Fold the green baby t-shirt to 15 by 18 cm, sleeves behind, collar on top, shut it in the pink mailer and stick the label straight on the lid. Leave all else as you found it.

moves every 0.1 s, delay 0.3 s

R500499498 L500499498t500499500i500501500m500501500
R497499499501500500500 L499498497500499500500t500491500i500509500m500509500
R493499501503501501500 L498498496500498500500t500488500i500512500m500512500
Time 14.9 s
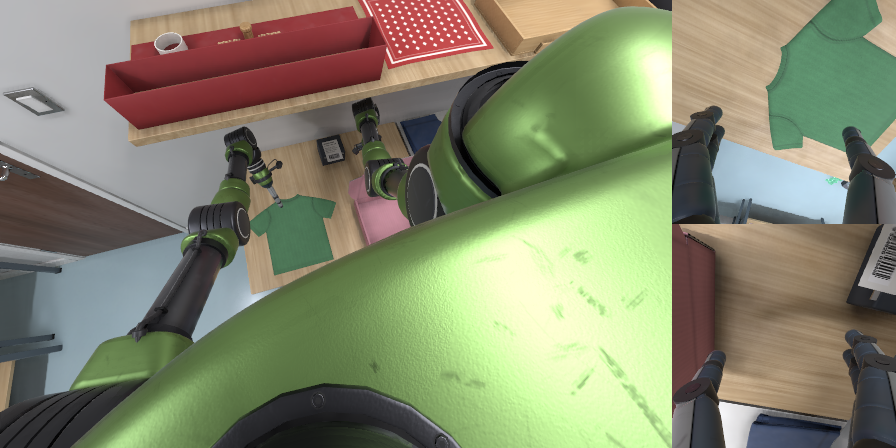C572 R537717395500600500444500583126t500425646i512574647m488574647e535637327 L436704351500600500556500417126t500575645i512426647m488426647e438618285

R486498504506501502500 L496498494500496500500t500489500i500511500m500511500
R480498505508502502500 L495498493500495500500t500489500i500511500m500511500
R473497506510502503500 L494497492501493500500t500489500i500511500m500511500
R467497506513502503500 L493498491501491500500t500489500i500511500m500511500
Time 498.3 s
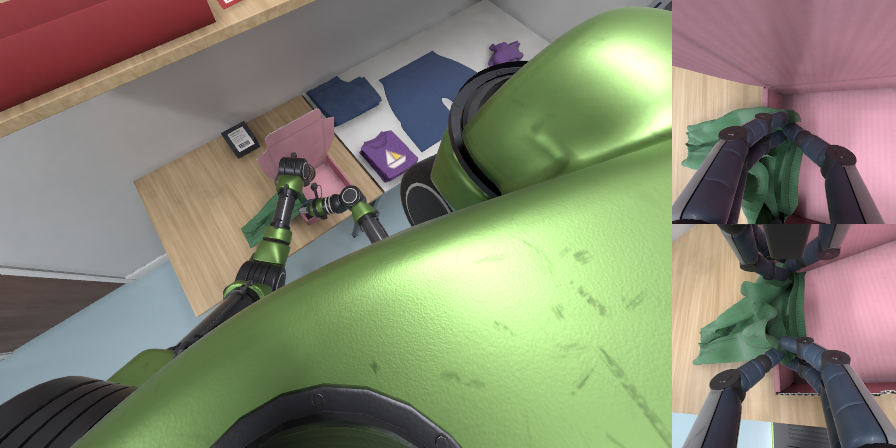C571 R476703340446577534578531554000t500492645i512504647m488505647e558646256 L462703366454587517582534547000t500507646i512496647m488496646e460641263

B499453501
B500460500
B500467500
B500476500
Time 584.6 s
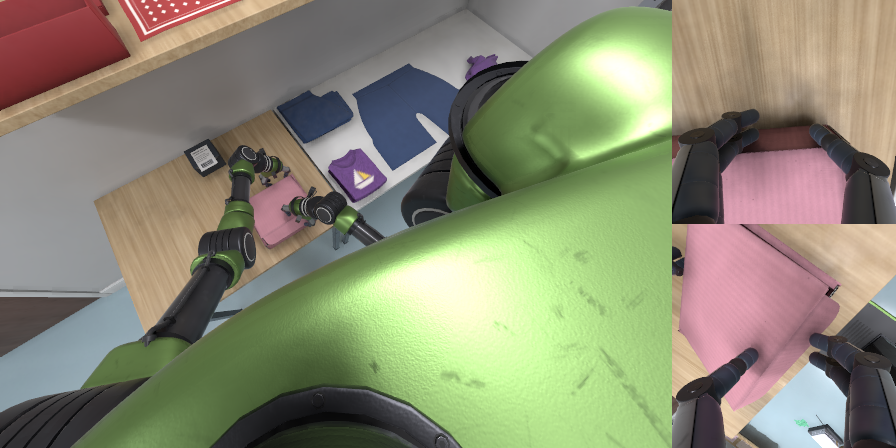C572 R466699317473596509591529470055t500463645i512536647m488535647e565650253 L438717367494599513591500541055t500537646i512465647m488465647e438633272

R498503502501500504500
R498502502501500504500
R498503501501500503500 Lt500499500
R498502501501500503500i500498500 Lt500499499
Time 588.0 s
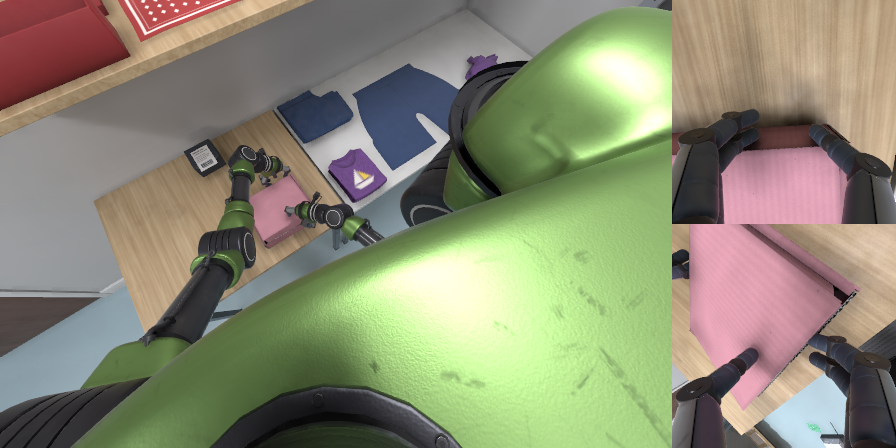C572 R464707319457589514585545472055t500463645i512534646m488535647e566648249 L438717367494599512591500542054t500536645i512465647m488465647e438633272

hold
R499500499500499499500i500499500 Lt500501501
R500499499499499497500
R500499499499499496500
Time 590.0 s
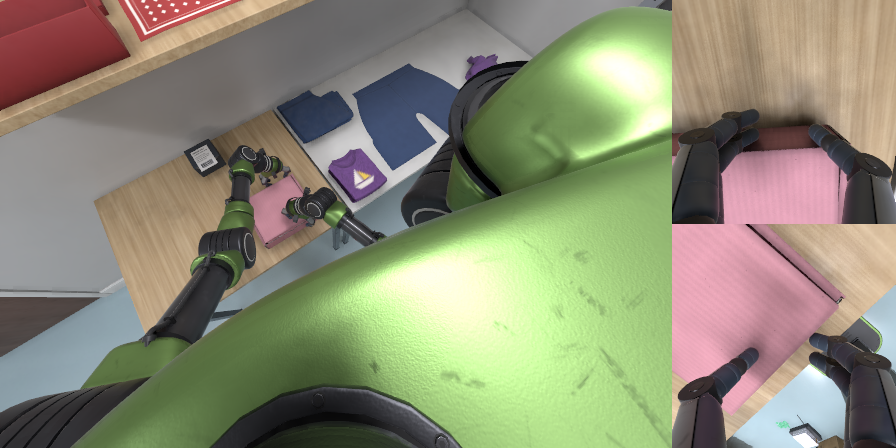C572 R465708319488599503596513476055t500463646i512536647m488535647e557653259 L438717367494599512591500541054t500536645i512465647m488465647e438633272

R500503499498498492500t500501500
R500503499499498493500
R499503499499497494500
R499502500499497495500
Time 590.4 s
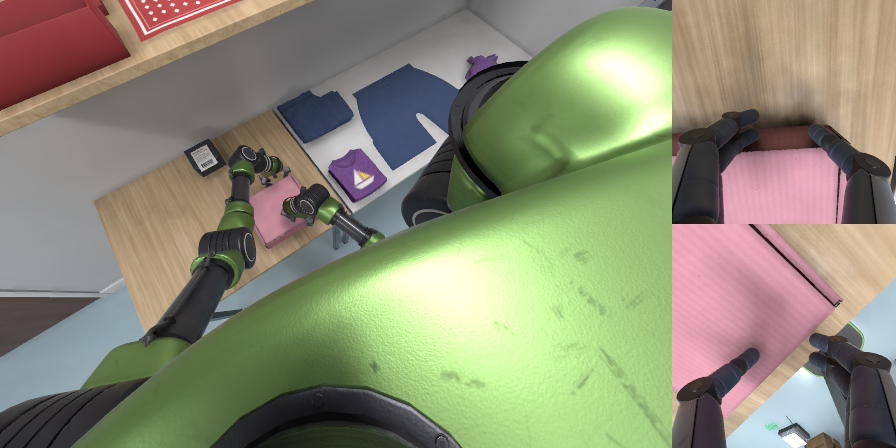C572 R466710319498600500598502480054t500464645i512536647m488535647e553654263 L438717367494599513591500541054t500536646i512465647m488465647e438633272

R500502500499498495500t500500501
R500502499
R500501499t500500501
hold
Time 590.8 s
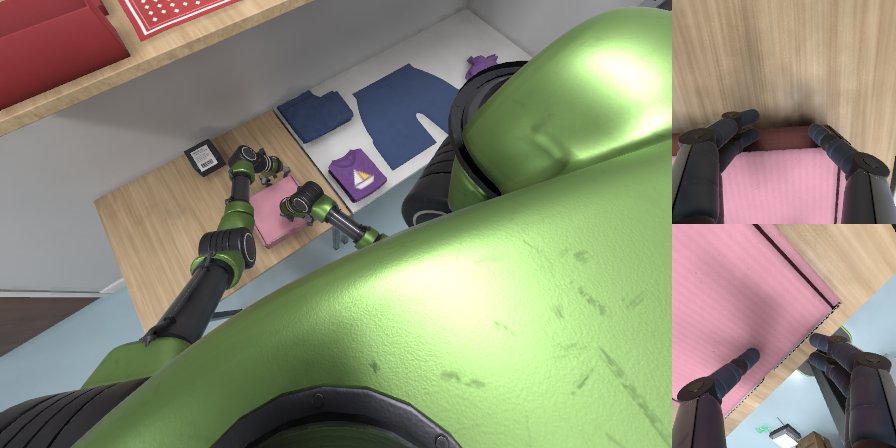C572 R465710319505600499598495482054t500465645i512536647m488535647e550655266 L438717367494599513591500541054t500536646i512465647m488465647e438633272

Rt500499500
hold
Lt500496500i500505500m500505500
R500501499t500499500 L500497500t500488500i500512500m500512500
L500494502t500493499i500506499m500505499
R500502499 L499492503t500483495i500513497m500513497
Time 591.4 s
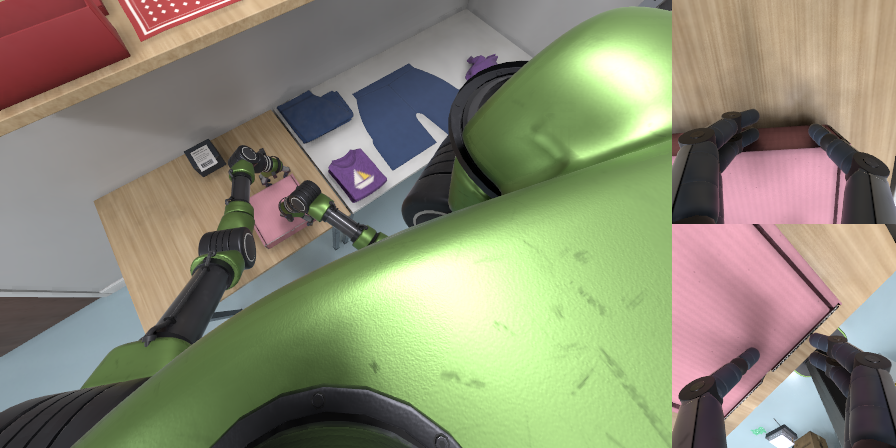C572 R465711319508600499598492484054t500464646i512536647m488535647e549655267 L438717367494599513591500541054t500536646i512465647m488465647e438633272

L499492503t500496500i500504500m500504500
Rt500498500 L498492503t500495499i500505499m500505499
L498492503t500488496i500511497m500510497
L497491503t500502501i500499501m500499501
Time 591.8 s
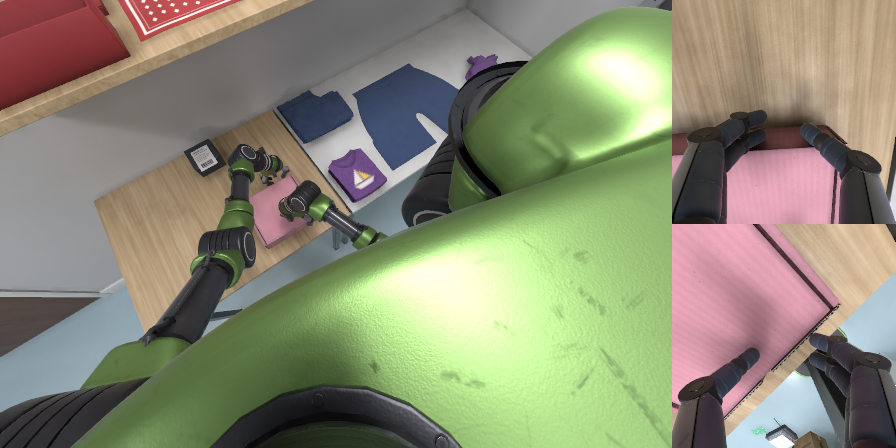C572 R465711319508600499598492484054t500464645i512536647m488535647e549655267 L438715368494599513591500541033t500525644i512475646m488474646e438633272

R500502499 L496491502
L496491502
Rt500497501 L495491502t500504501
L494491502500501500500
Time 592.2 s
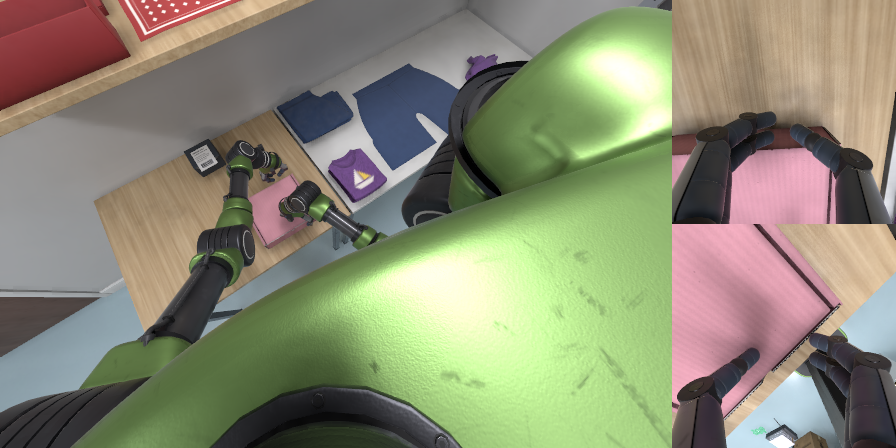C572 R465711319508600499598492484054t500464645i512536647m488535647e549655267 L437713369494599513591500541015t500515642i512483645m488483644e438632273

L493490501501502501500
R501500499 L492489500502503502500
R501499499t500496501 L491489499502503503500
R500497499 L489489498503504504500
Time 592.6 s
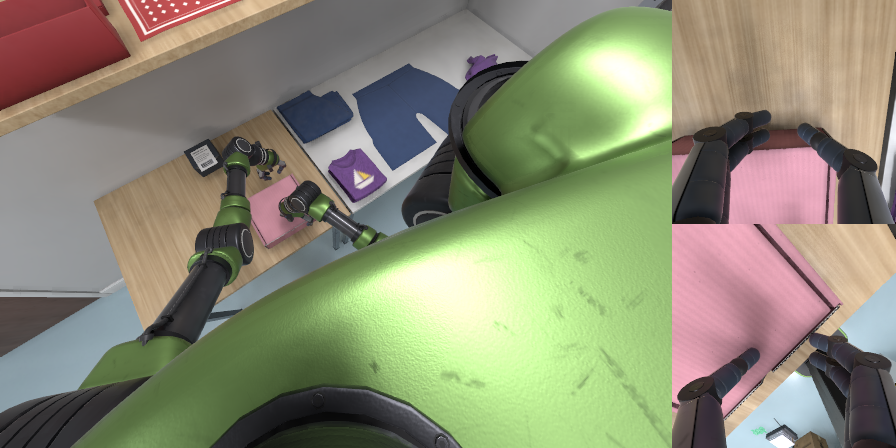C572 R465711319508600499598492484054t500464645i512536647m488535647e549655267 L435710370494599513591500541029t500524645i512478647m488477647e437631274

R500495499 L488488497504505505500
R499492499t500498500 L487488496505506506500
R500491499t500501500 L486488495505506507500
R500490499t500502499 L485488494505507508500
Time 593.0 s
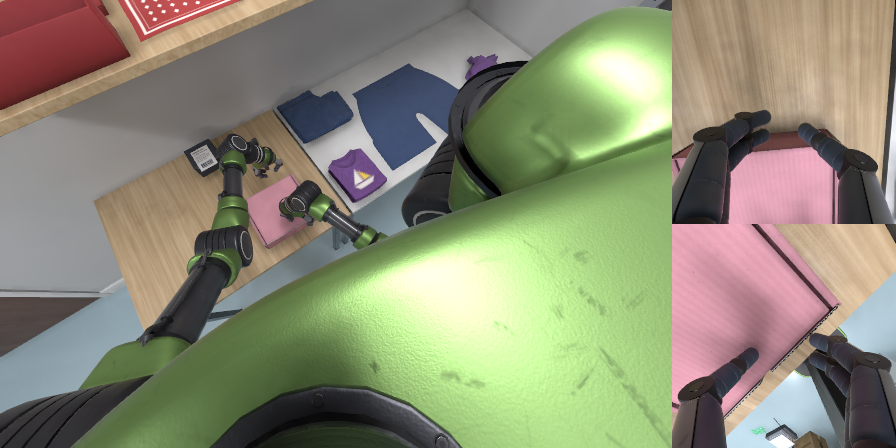C572 R466711319508600498598492484056t500462646i512536647m488535647e549655267 L432706371491598515593502538030t500524645i512478647m488477647e436633272

R500489499 L484488494505508508500
R500489499 L484489494506508508500
R500489499t500501500 L483490494506508508500
R500489499 L484490494506508508500
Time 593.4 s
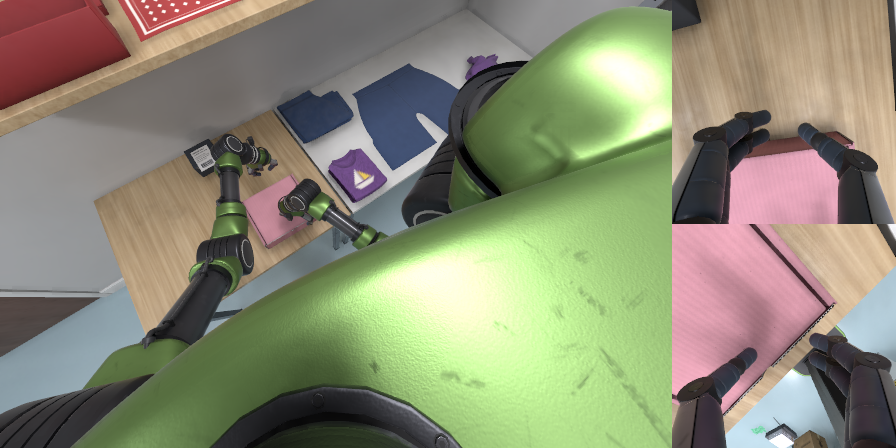C572 R466709319508600498598492484057t500461646i512536647m488535647e549655267 L428702370486597521595507532030t500524645i512478647m488477647e436636268

R500489499 L484490495506508509500
R500489500500499500500 L484491495506508509500
R500490501 L484493495506508509500
R501489503501498501500 L484494495506508509500
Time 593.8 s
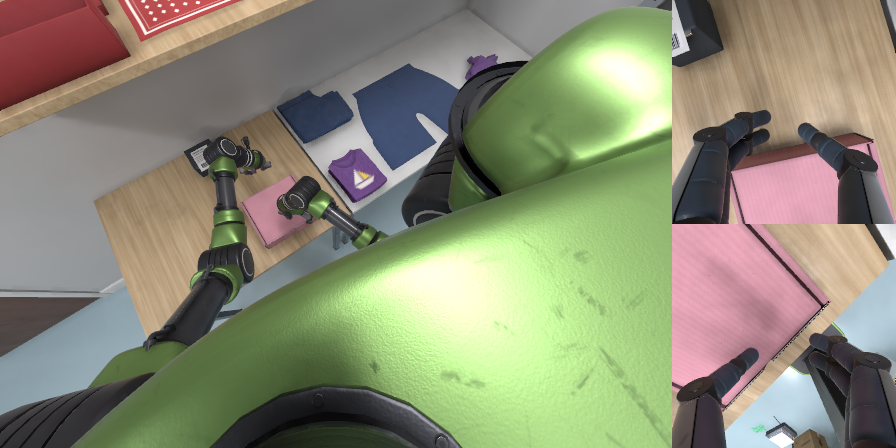C572 R465704319508600498598492484055t500463645i512536647m488535647e549655267 L421698368478593531596515522030t500524645i512478647m488477647e436640263

R501489505502496502500 L485493496506508510500
R501489508502495502500 L485493496506508511500
R500489509502494503500 L484493496506509512500
R500488511502493503500 L483494495506509513500
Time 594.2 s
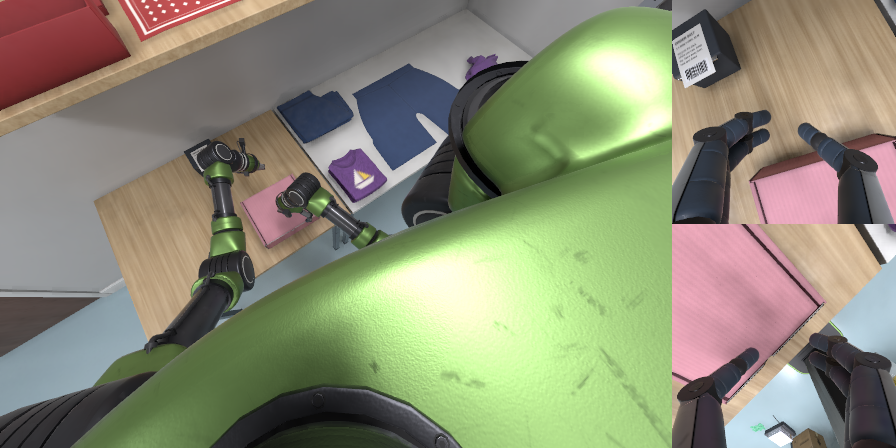C572 R465701319508600499598492485055t500464645i512536647m488535647e548655267 L415696367473588539596523515030t500524645i512478647m488477647e436642258

R500488513502492504500 L483494495506509514500
R500488515502491504500 L483495495506509515500
R501488516503491505500 L484495495505509516500
R501488516503490505500 L484495495505509516500
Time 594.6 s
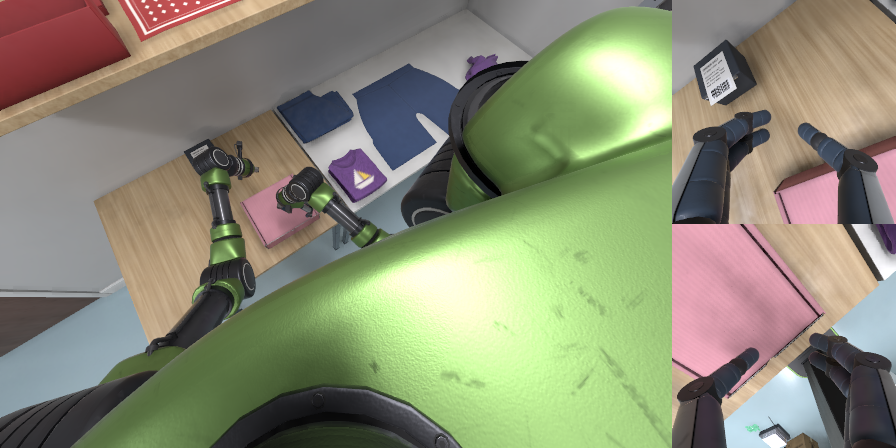C572 R466697322505600501599495491055t500464645i512536647m488535647e547655267 L410693366466580549593535506030t500524645i512478647m488477647e436645254

R501488516503490505500 L484495495505509516500
R501488517503490505500 L483495495505508516500
R501488517503490505500 L483496496505508516500
R500488517503490505500 L484497496505507516500
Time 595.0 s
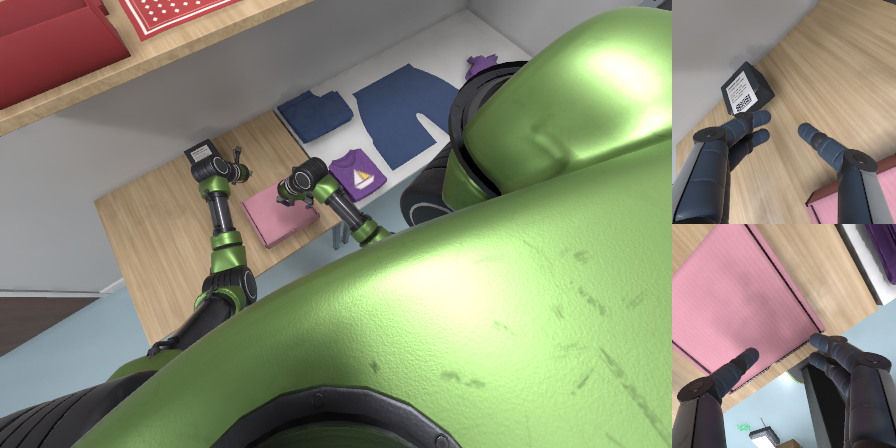C572 R466693329498600505600502503055t500464645i512536647m488535647e545655268 L403691365458568559584554498030t500524645i512477647m488477647e437647249

R500488516502490505500 L485497497505507515500
R500488515502490505500 L486498496504507515500
R501488514502491504500 L486498497503506514500
R501489513502492503500 L487499497503505514500
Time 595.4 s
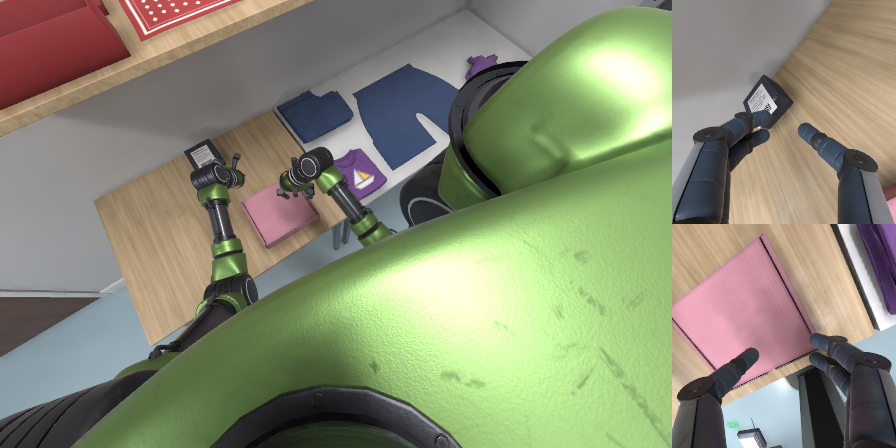C572 R466689334492599507599507514055t500464645i512536647m488535647e542656270 L397690364453557567574567494030t500524645i512477647m488477647e437649245

R500490512502493503500 L488499498503505512500
R500490511501493503500 L489499499503504512500
R500491509501494503500 L489499499502504511500
R500490509500494502500 L490500499502503510500
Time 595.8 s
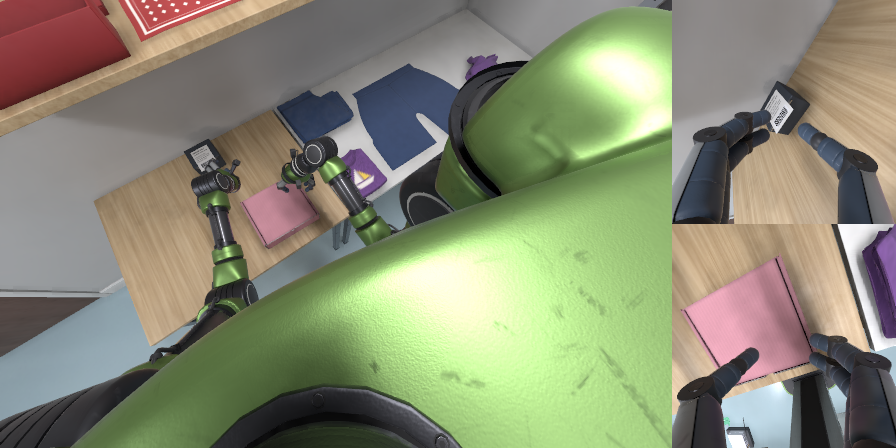C572 R465684341485598509595512527055t500464645i512536647m488535647e540656273 L391689363449544574558581492030t500524645i512477647m488477647e438650242

R500491508500494502500 L490500499502503510500
R500490507500495502500 L491500499502502510500
R500491507501495502500 L491500499502502510500
R499491506500495502500 L491500499501502509500
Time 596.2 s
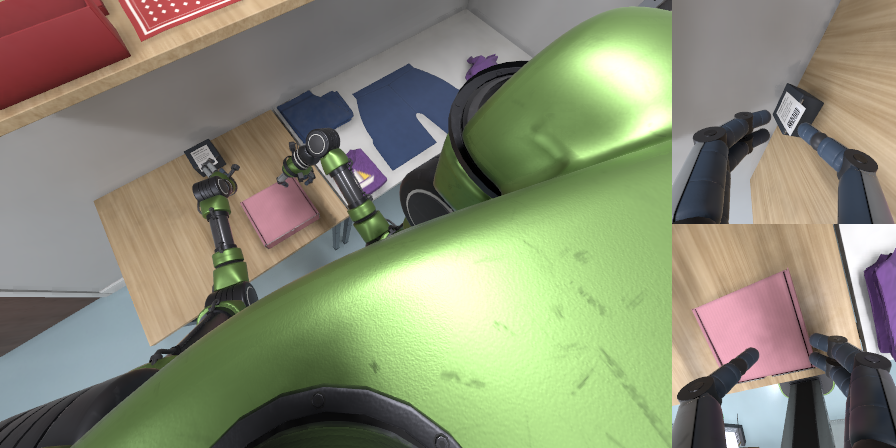C572 R465682344481598509593515534055t500464645i512536647m488535647e537656277 L387689364448535578547588492030t500524645i512477647m488477647e438651240

R499492507500495502500 L492500499501502509500
R500492507500495502500 L492501500501502509500
R500492506500496502500 L492501500501501509500
R500492506500496502500 L492501500501501508500
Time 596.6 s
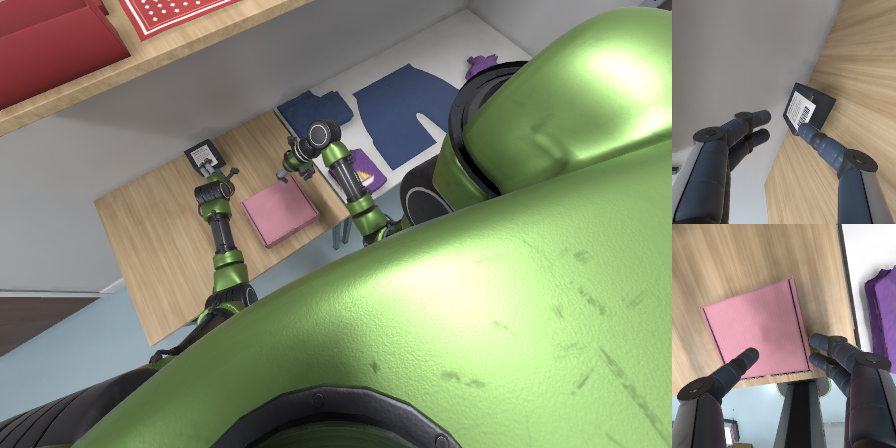C572 R465678347478597507590517541055t500464645i512536647m488535647e535655280 L383689364446526580535594493030t500524645i512477647m488477647e438651239

R499492505500496502500 L493501499501501508500
R500492505499496502500 L493501499501501508500
R500492505499496502500 L494501500501500508500
R500493505499496501500 L494501500501500507500
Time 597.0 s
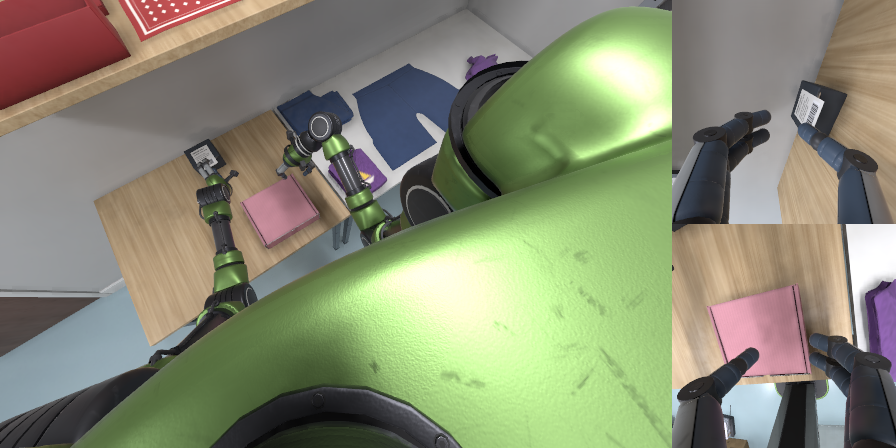C572 R465675350475597506587520546055t500464645i512536647m488535647e534655284 L380689364445519581524597493030t500524645i512477647m488477647e437651239

R499494504500496501500 L495502500500500507500
R499494504500497501500 L495501500500500506500
R500493503499497501500 L495502501500500506500
R500493503499497501500 L496501501501499506500
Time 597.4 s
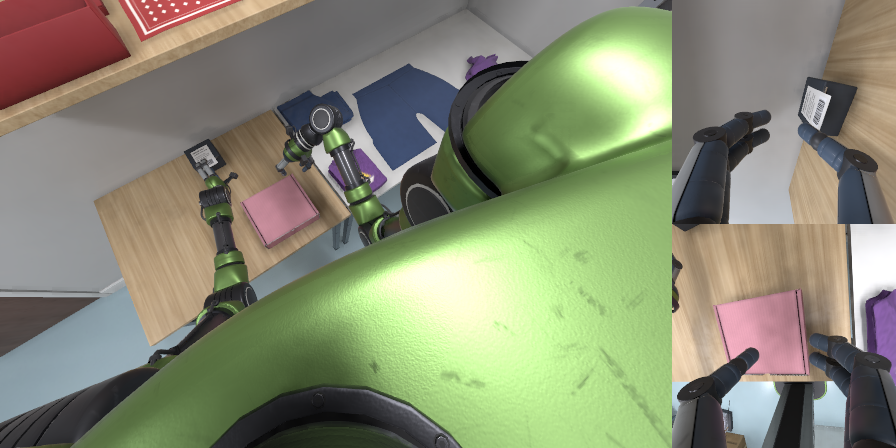C572 R464673352472596504584522550055t500464645i512536647m488535647e532654288 L378690364444513582515599494030t500524645i512477647m488477647e437651240

R500494503499497501500 L496502501500499506500
hold
hold
hold
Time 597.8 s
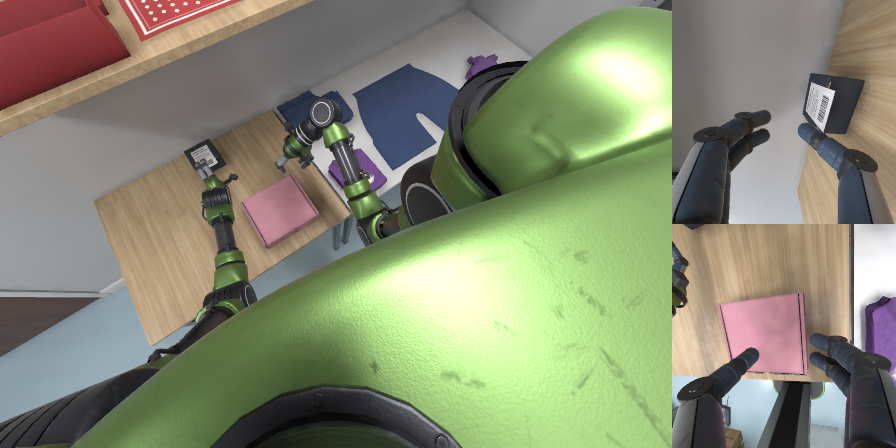C572 R464671354471596502581524553055t500464645i512536647m488535647e531654290 L376691365443509582507600494030t500524645i512477647m488477647e437650241

hold
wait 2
R500504499e500505500 L500504499e499504501
R500512499e500512500 L500511499e499512501
R500521499e500520500 L500521499e499520501
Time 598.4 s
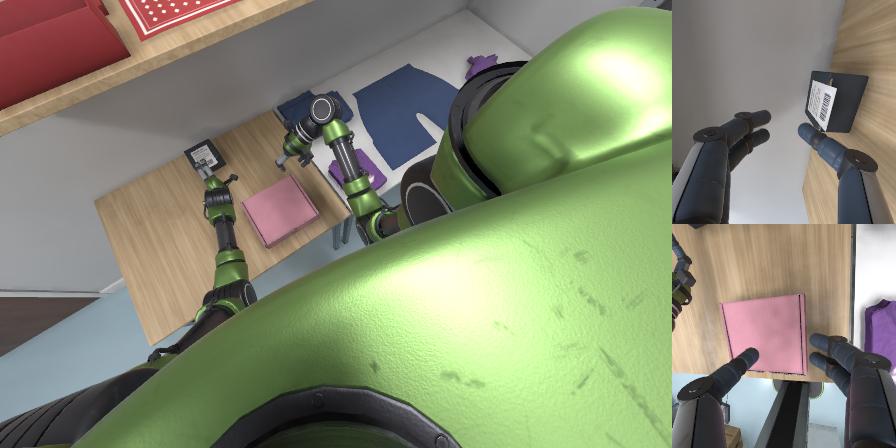C572 R464670354471596501580524554055t500464645i512536647m488535647e530653292 L375691365443507582504600494030t500524645i512477647m488477647e437650242

R500528499e500525499 L500528499e499524502
R500531499e501526499 L500531499e499525502
R500529499e501526499 L500528499e499525502
R501525499e500525500 L501525499e499525501
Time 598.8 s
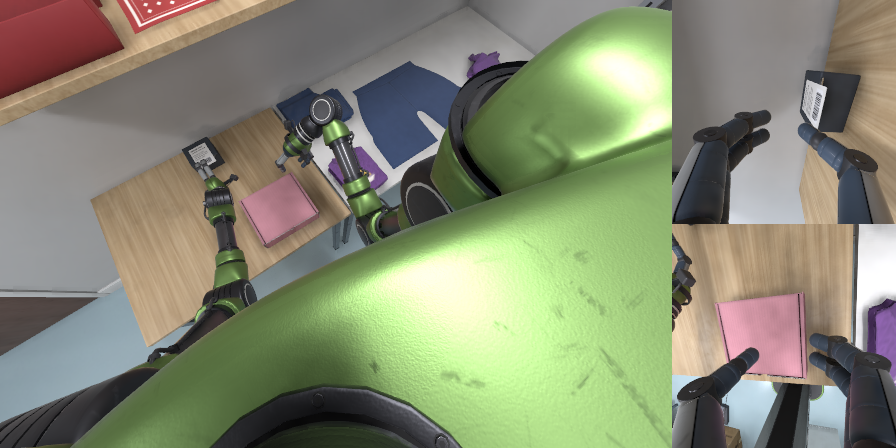C572 R463667359471596501580524554055t500464645i512536647m488535647e529650296 L374688369443507582504600494030t500524645i512477647m488477647e436647246

R501523499e500525501 L501523499e500525501
R501519499e499525502 L501520499e500525500
R500512499e499519503 L500513499e500520499
L500505499
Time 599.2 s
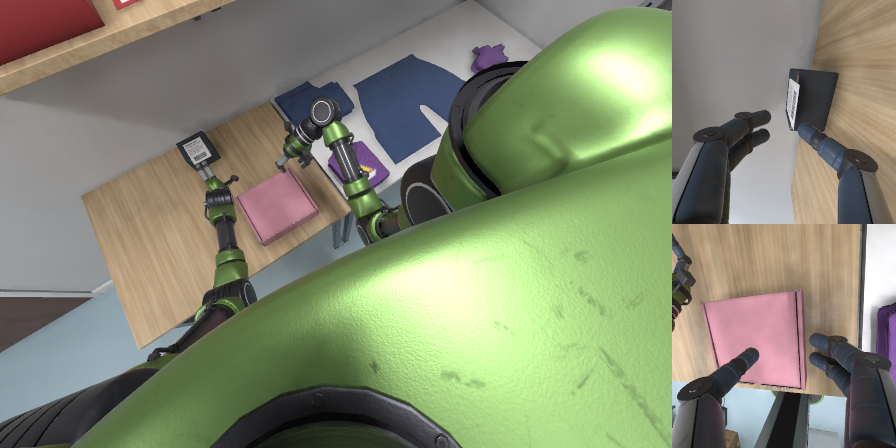C572 R462669360471596501580524555055t500464645i512536647m488535647e529651297 L374690370442507581504600494030t500524645i512477647m488477647e435647247

hold
hold
hold
hold
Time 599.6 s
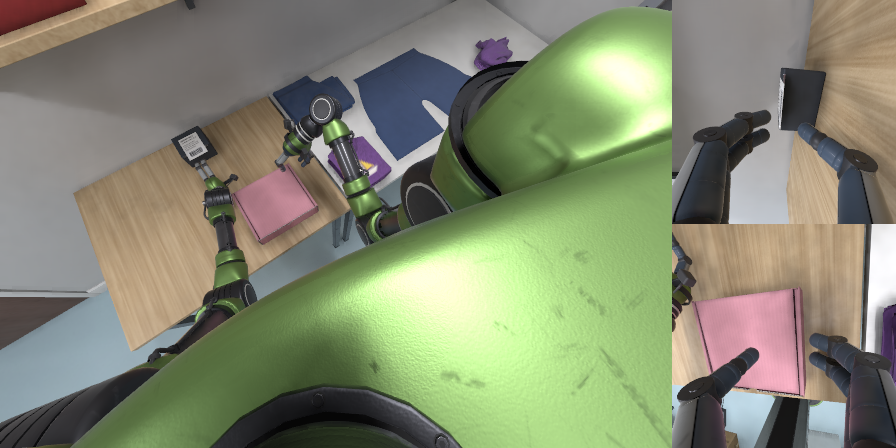C572 R464668359471596501580524555055t500464645i512536647m488535647e531652297 L375689370442507581504600494030t500524645i512477647m488477647e437648246

L499499501t500499500i500502500m500502500
L498499502t500496500i500505500m500505500
L496499505501500500500i500505500m500505500
L495500507t500496500m500504500
L493500509t500497499i500503499m500503499
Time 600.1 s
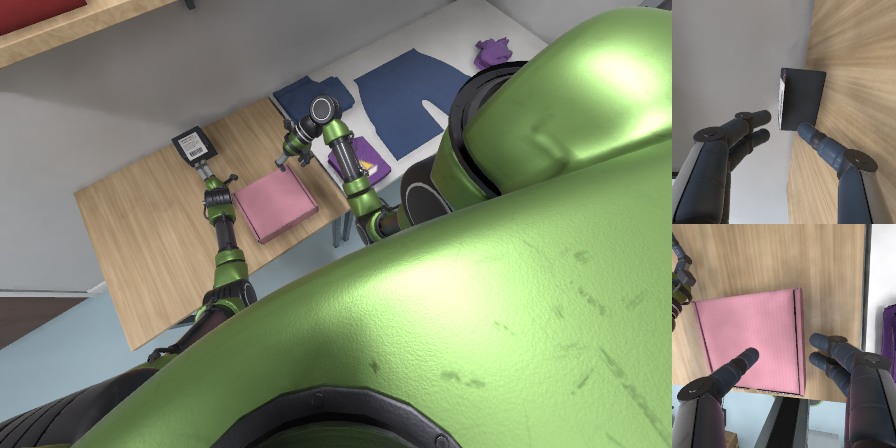C572 R460666357471596500580524555055t500464645i512536647m488535647e527649295 L371687367442507581504600494028t500524645i512478647m488478647e434646244

L492499511501500501500t500492498i500507498m500507498
L491499512t500498499i500502499m500502499
L491499513t500495499i500504499m500504499
L491499513t500503502i500497501m500497501
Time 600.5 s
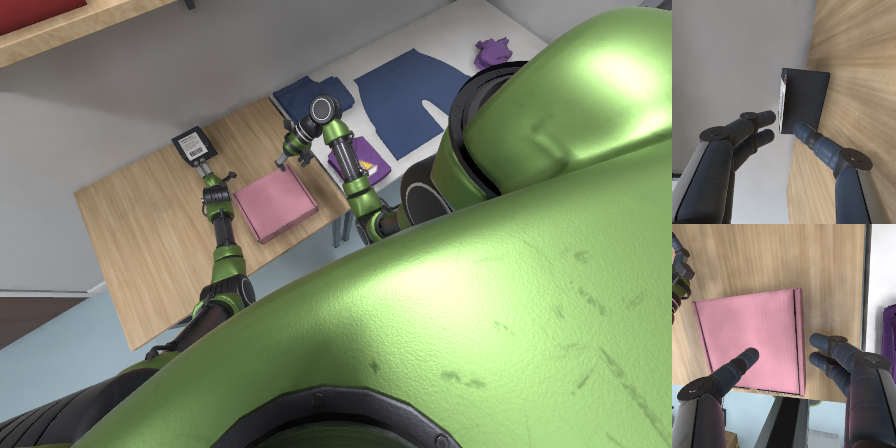C572 R460666357471596500580524555055t500464645i512536647m488535647e527649295 L370687369442506581504600495020t500519645i512483647m488482647e433644247

L491499514501499501500
L491499513
L492499512
L492499511
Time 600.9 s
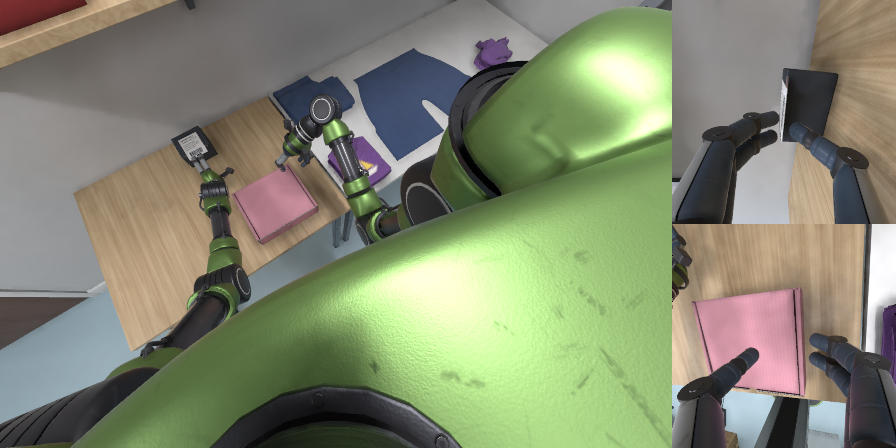C572 R464668359471596501580524555055t500464645i512536647m488535647e531652297 L370689378442505581503600496014t500516645i512485646m488485646e433644255

L493499509501500500500
L495500507
L496499504
hold
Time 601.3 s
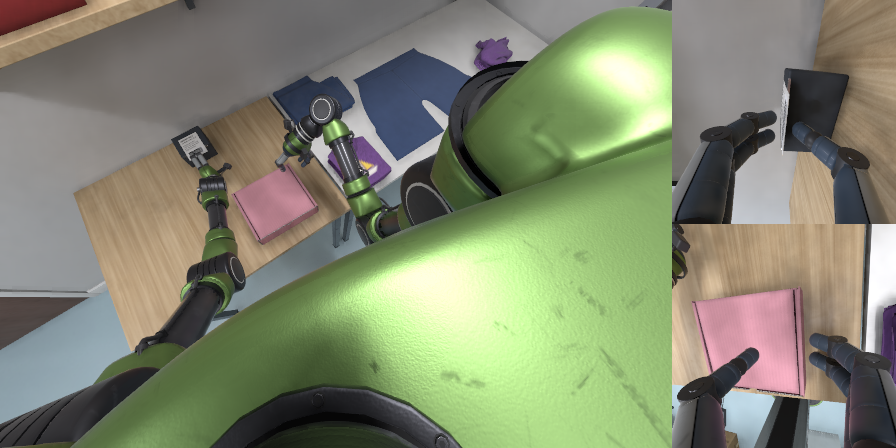C572 R464668359471596501580524555055t500464645i512536647m488535647e531652297 L367689382442504581502600497018t500518646i512484646m488483646e430640262

L499498500
hold
hold
Lt500494500i500505500m500504500
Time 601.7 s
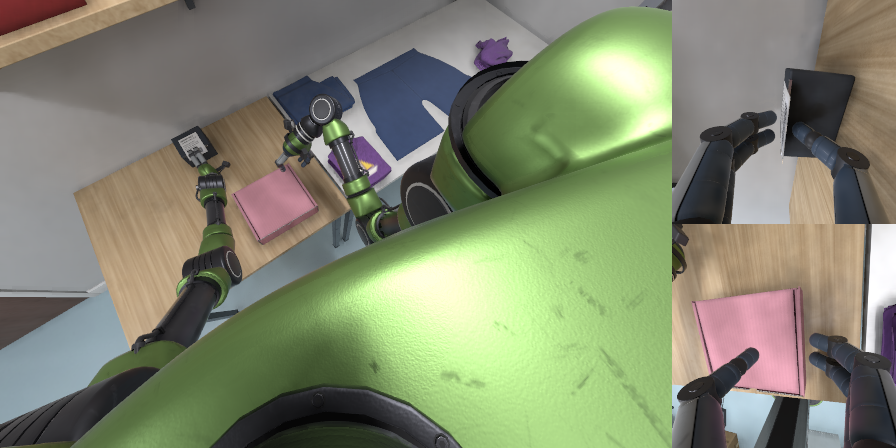C572 R464668359471596501580524555055t500464645i512536647m488535647e531652297 L365689384442503581502600497018t500518646i512484646m488483646e429638265

hold
Lt500494500i500505500m500505500
Lt500494500i500505500m500505500
Lt500494500i500505500m500505500
Lt500494500i500505500m500505500
Li500505500m500505500
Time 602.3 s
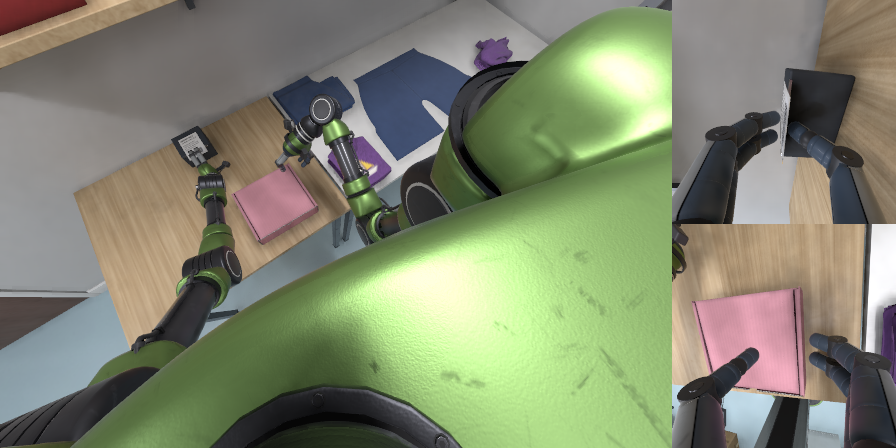C572 R464668359471596501580524555055t500464645i512536647m488535647e531652297 L365689384442503581502600497008t500512646i512488647m488487646e429638265

Lt500498499i500501500m500501500
Lt500494497i500504498m500503498
Lt500489494i500507496m500506496
Lt500487493i500510495m500509496
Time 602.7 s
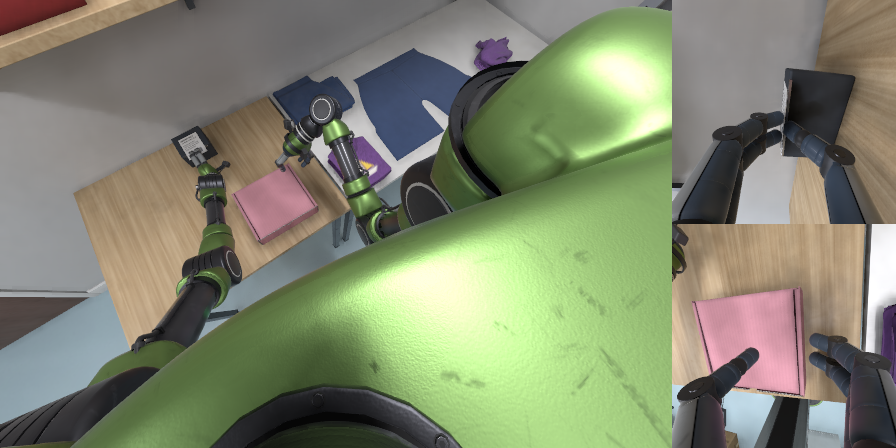C572 R464668359471596501580524555055t500464645i512536647m488535647e531652297 L365689384442503581502600497000t500507646i512492647m488491647e429638265

hold
hold
hold
hold
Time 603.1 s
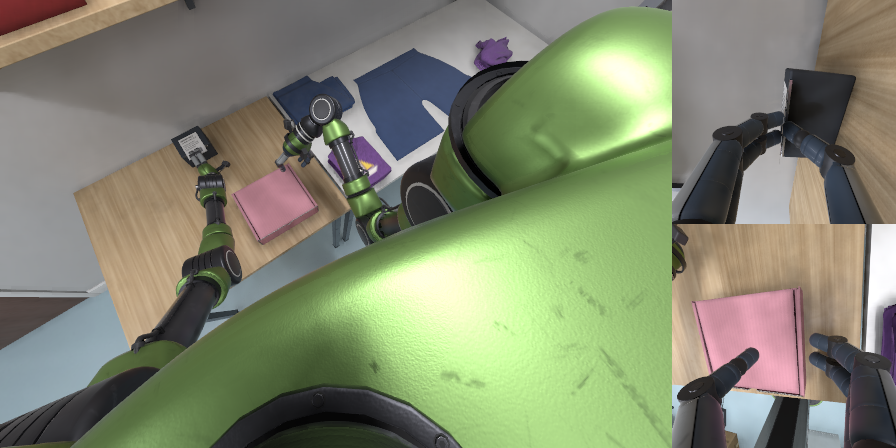C572 R464668359471596501580524555055t500464645i512536647m488535647e531652297 L365689384442503581502600497000t500505645i512493646m488492646e428637265

hold
L501498499499500499500
L501497499498500499500
L501495499497500498500
L500494499496500497500
L500492499496500497500
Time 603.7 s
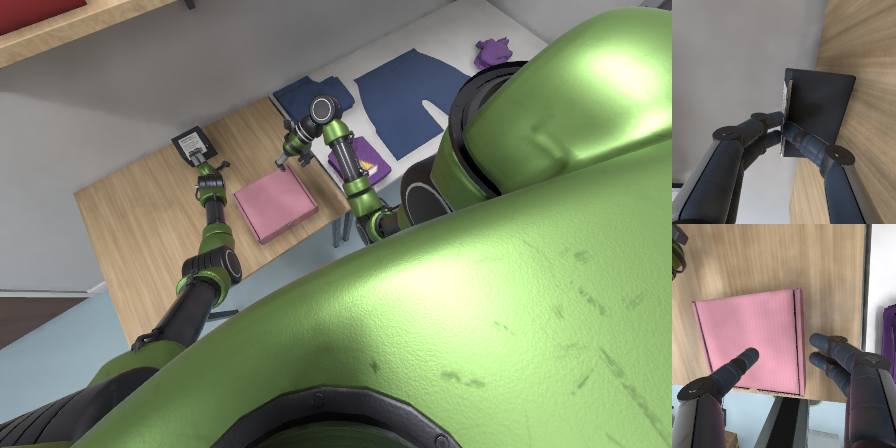C572 R464668359471596501580524555055t500464645i512536647m488535647e531652297 L365689384442504581502600497000t500505645i512493646m488492646e429637265

L500492499495500497500
L500492500495500496500
L500492500494500496500
L500491500494500496500
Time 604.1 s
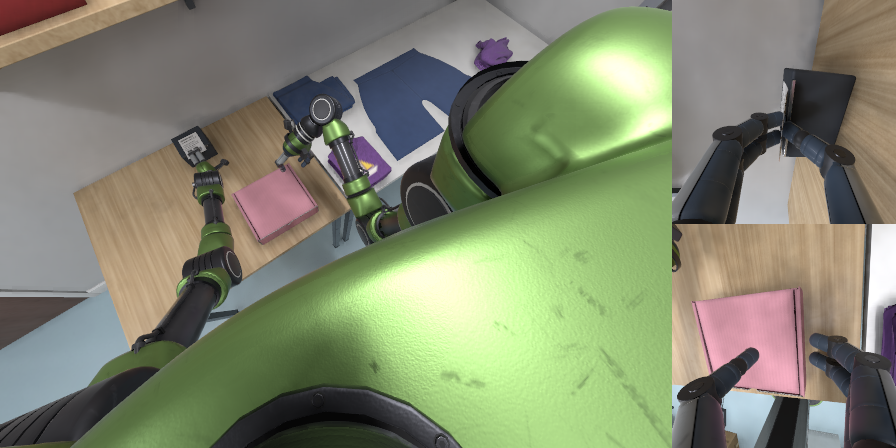C572 R464668359471596501580524555055t500464645i512536647m488535647e531652297 L365688384442509581505600493000t500505645i512493646m488492646e429638265

L500491500494500496500
L500492500495500496500
L500492499495500496500
L499493499495500496500
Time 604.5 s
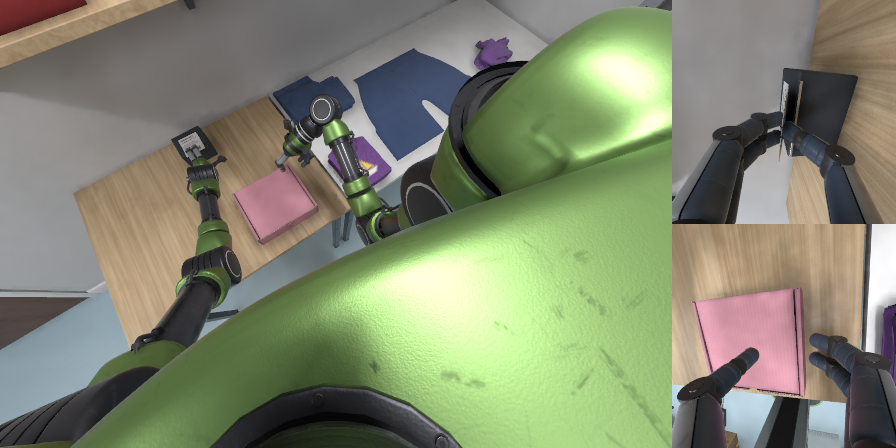C572 R464668359471596501580524555055t500464645i512536647m488535647e531652297 L365686385442518580510598486000t500505645i512493646m488492646e428637265

L499493500495500497500
L499494500496500497500
L500495500
L500497499498500498500
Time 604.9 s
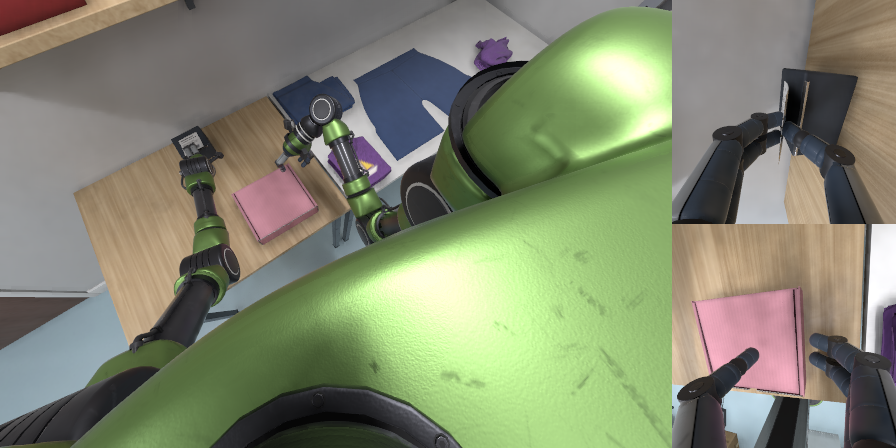C572 R464668359471596501580524555055t500464645i512536647m488535647e531652297 L365683385444526578515597479000t500505645i512493646m488492646e427636266

hold
Lt500489495i500510495m500510495
hold
hold
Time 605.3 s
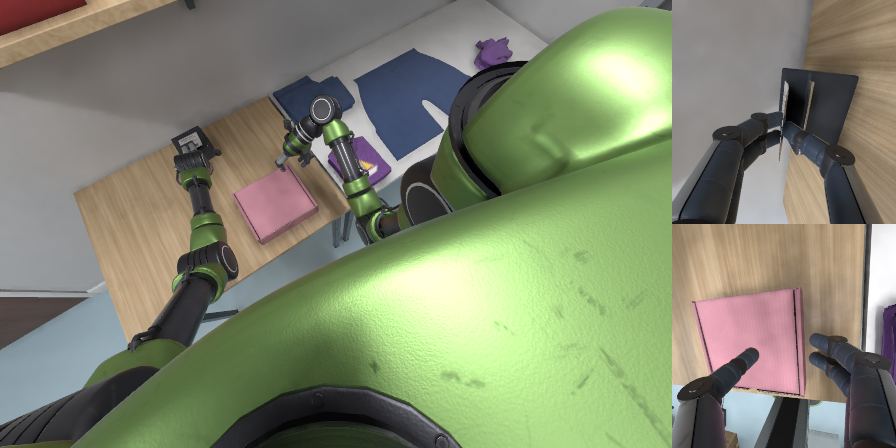C572 R464668359471596501580524555055t500464645i512536647m488535647e531652297 L365682385444530577518595475000t500505645i512493646m488492646e427635268

L500498500499500500500
L500496500498500499500
L500494500497500497500
L500493500496500496500
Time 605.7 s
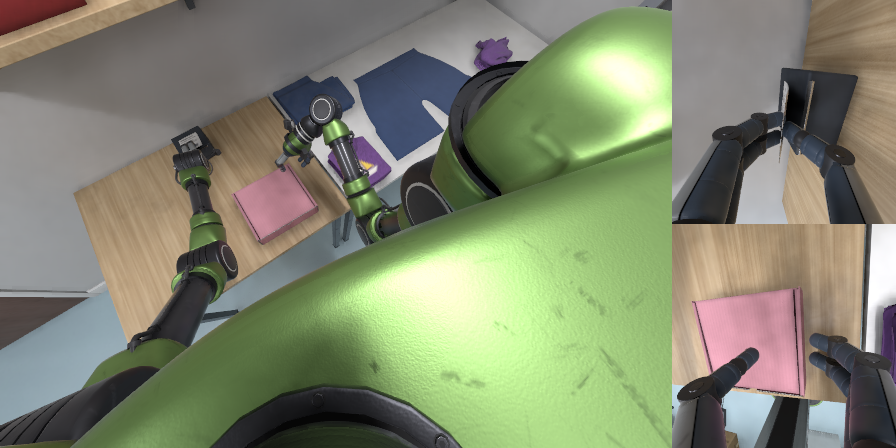C572 R464668359471596501580524555055t500464645i512536647m488535647e531652297 L365682385445531577518595475000t500505645i512493646m488493646e427635268

L499492501495500496500
L499491501495500497500
L499490500496500497500
L500489499497500498500
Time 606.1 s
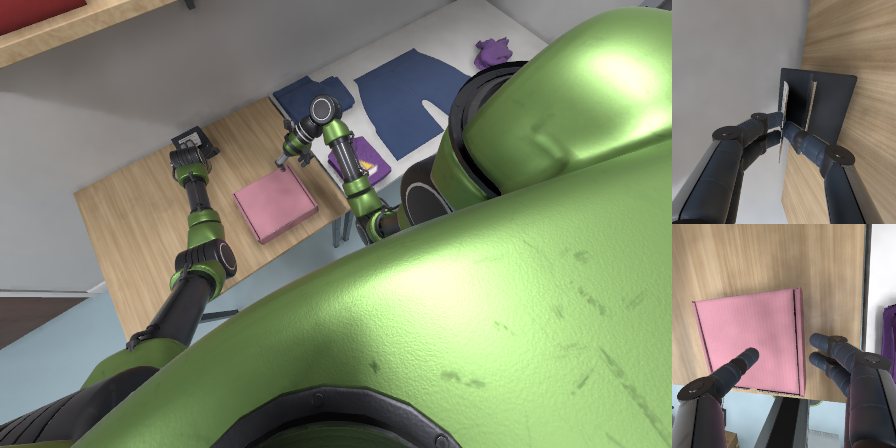C572 R464668359471596501580524555055t500464645i512536647m488535647e531652297 L365681385445535576521594471000t500505645i512493646m488493646e426634269

L500488499
L501488499
L501488499
L501488498
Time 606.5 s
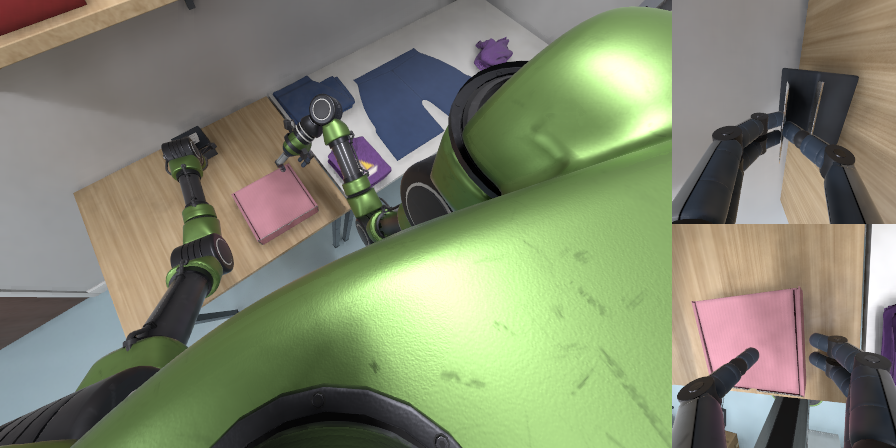C572 R464668359471596501580524555055t500464645i512536647m488535647e531652297 L364678386447541574524591467000t500505645i512493646m488493646e425632271

L501488498
L501488497
L501489498
L501491498
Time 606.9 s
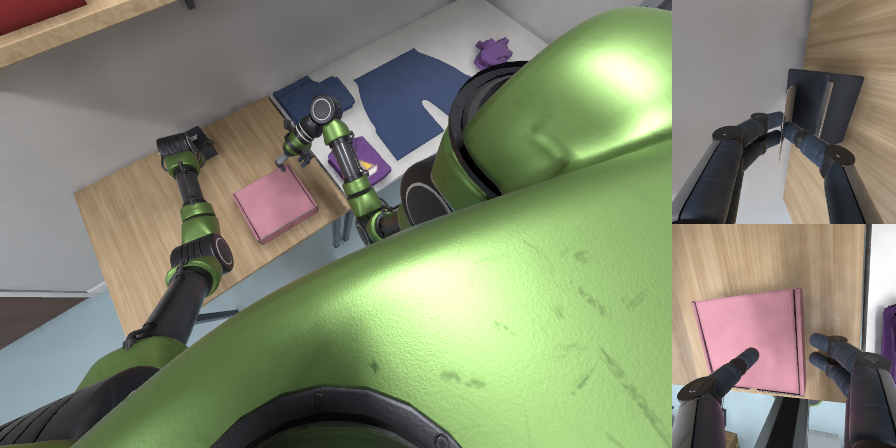C572 R464668359471596501580524555055t500464645i512536647m488535647e531652297 L364674386447542574525591466000t500505645i512493646m488493646e425632271

L501493498
hold
hold
hold
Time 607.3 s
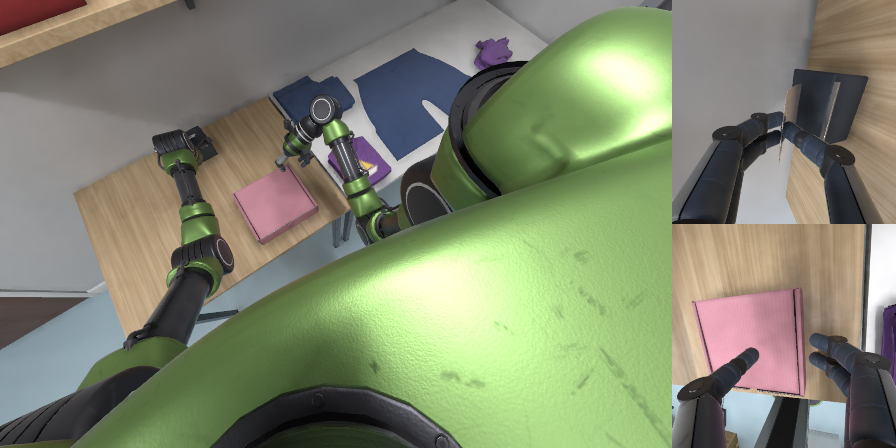C572 R464668359471596501580524555055t500464645i512536647m488535647e531652297 L365670385447542574525591466000t500505645i512493646m488493646e425632271

L501498498
L501497497
L502496496
L503494495
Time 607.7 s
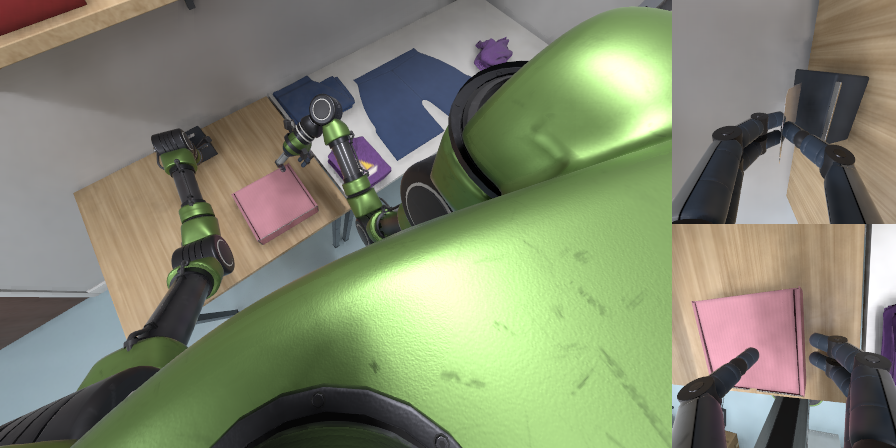C572 R464668359471596501580524555055t500464645i512536647m488535647e531652297 L365670385447542574525591466000t500505645i512493646m488493646e425633271

L504494493
L505493492
L506492491
L507491490
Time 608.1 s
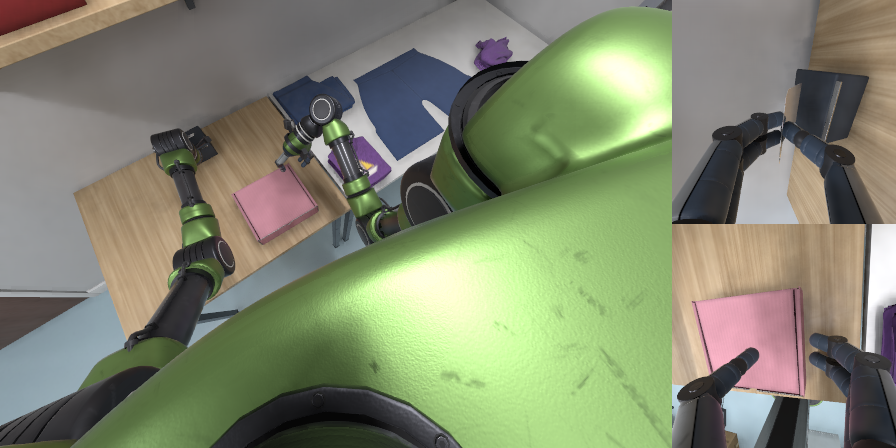C572 R464668359471596501580524555055t500464645i512536647m488535647e531652297 L365669384447542574525591466000t500505645i512493646m488493646e425633270

L509492489
L510493488500501500500
L512493487
L514495486
